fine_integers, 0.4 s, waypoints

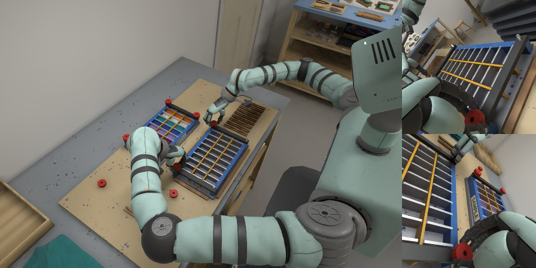R 510 -126 73, 0 0 -100, 57 82 0, 20, tips 15 23 104, 20 56 105, 4 56 106. L 507 133 73, 0 0 -100, 36 93 0, 19, tips 17 -25 104, 21 -56 104, 5 -57 105. Base. Camera 196 530 784, 34 -59 -73, -84 -54 5
50955,-12594,7346,9471,29953,-71,2021,1467,2336,10415,2003,5628,10482,413,5605,10565,50735,13283,7312,-5687,-30879,25,1913,1686,-2458,10409,2136,-5555,10444,507,-5705,10499,0,0,0

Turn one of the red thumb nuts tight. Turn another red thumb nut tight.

50935,-12614,7363,9555,29924,-74,2629,1505,1975,10428,2015,5888,10490,413,5954,10589,50808,13231,7333,-5773,-30866,-30,2550,1560,-2097,10436,2142,-5823,10442,456,-6018,10508,10,-9,0
